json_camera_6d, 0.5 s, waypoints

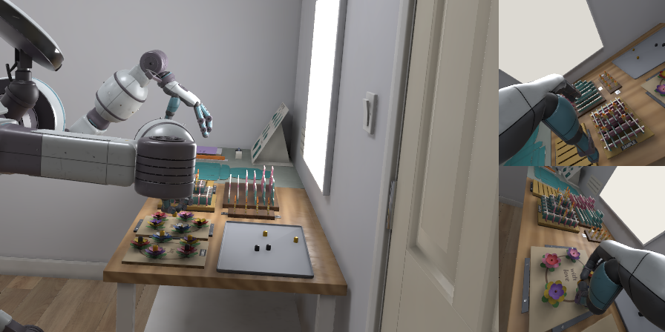R -207 135 1841, -6 98 19, 60 -11 79, 0, tips 24 42 134, 27 69 136, 9 55 79. L -219 -118 2190, -7 98 18, -100 -7 1, 119, tips 21 14 152, 30 -130 154, 6 -130 154. Camera 538, 7 -98 -18
{"right": {"position": [-0.207, 0.135, 1.841], "rotation": [-0.798, -0.164, 0.580, 0.599, -0.112, 0.793], "gripper": 0.000, "thumb": [0.024, 0.042, 0.134], "index": [0.027, 0.069, 0.136], "middle": [0.009, 0.055, 0.079]}, "left": {"position": [-0.219, -0.118, 2.190], "rotation": [-0.019, 0.181, -0.983, -0.998, -0.069, 0.007], "gripper": 0.119, "thumb": [0.021, 0.014, 0.152], "index": [0.030, -0.130, 0.154], "middle": [0.006, -0.130, 0.154]}}

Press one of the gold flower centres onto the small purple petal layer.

{"right": {"position": [-0.261, 0.140, 1.839], "rotation": [-0.830, -0.161, 0.534, 0.553, -0.112, 0.826], "gripper": 0.000, "thumb": [0.025, 0.048, 0.131], "index": [0.028, 0.063, 0.133], "middle": [0.009, 0.055, 0.079]}, "left": {"position": [-0.218, -0.119, 2.190], "rotation": [-0.019, 0.181, -0.983, -0.998, -0.069, 0.007], "gripper": 0.119, "thumb": [0.021, 0.013, 0.152], "index": [0.030, -0.130, 0.154], "middle": [0.006, -0.130, 0.154]}}
